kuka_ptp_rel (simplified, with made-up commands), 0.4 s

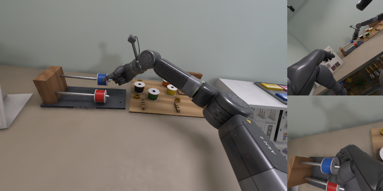R joints 107 36 -76 68 99 -54 81, 739 -104 886, 2 90 -44, 83 -26 -50, 32, tips 15 14 124, 15 79 125, 6 45 62, -11 43 56, -22 42 50. L joints 150 108 -37 128 136 -97 22, 200 331 1066, 45 -21 -87, -79 37 -50, 96, tips 15 12 123, 21 -106 124, 4 -106 125, -13 -107 122, -28 -104 102. Torso joints 97. Base. Head -24 20. Camera 241 -37 1172, 71 -39 -59, -39 -91 13

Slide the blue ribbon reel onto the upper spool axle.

R: PTP_REL {A1 -0.04, A2 -0.08, A3 -0.02, A4 0.06, A5 -0.12, A6 0.08, A7 0.14}
R: GRIP(17.3)
